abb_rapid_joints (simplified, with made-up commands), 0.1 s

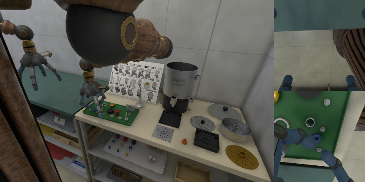R joints 7 79 -109 112 75 -78 -37, 423 131 40, -3 -3 -100, -82 57 1, 19, tips 0 -21 161, 143 0 160, 0 18 160, -141 0 162. L joints 102 107 -108 142 -94 65 -9, 354 475 188, 1 0 -100, 68 -74 0, 195, tips 0 110 179, 110 0 179, 0 -110 179, -110 0 179. Torso joints 369. Base. Camera -147 -403 548, 82 34 -46, 39 -92 2
T_ROB_R: MoveAbsJ [6.7,79.5,-109.1,111.7,74.7,-77.7,-36.9], v10, fine, tool0;
T_ROB_R: g_MoveTo 19.3;
T_ROB_R: Set_thumb [0.0,-20.8,160.7];
T_ROB_R: Set_index [143.5,0.0,159.8];
T_ROB_R: Set_middle [0.0,18.1,159.8];
T_ROB_R: Set_ring [-140.8,0.1,162.2];
T_ROB_L: MoveAbsJ [102.1,107.1,-107.9,142.3,-94.1,65.3,-8.8], v10, fine, tool0;
T_ROB_L: g_MoveTo 195.4;
T_ROB_L: Set_thumb [0.0,109.8,178.8];
T_ROB_L: Set_index [109.8,0.0,178.8];
T_ROB_L: Set_middle [0.0,-109.8,178.8];
T_ROB_L: Set_ring [-109.8,0.0,178.8];
Set_torso [368.7];
Set_base [0.0,0.0,0.0];

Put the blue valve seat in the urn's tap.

T_ROB_R: MoveAbsJ [6.6,80.0,-109.4,111.9,74.4,-77.5,-38.5], v40, fine, tool0;
T_ROB_R: g_MoveTo 26.6;
T_ROB_R: Set_thumb [0.0,-23.2,162.5];
T_ROB_R: Set_index [146.1,0.0,157.8];
T_ROB_R: Set_middle [0.0,24.0,162.9];
T_ROB_R: Set_ring [-145.8,0.1,158.2];
T_ROB_L: MoveAbsJ [102.2,107.2,-107.7,142.4,-93.8,65.4,-8.9], v20, fine, tool0;
Set_torso [367.0];
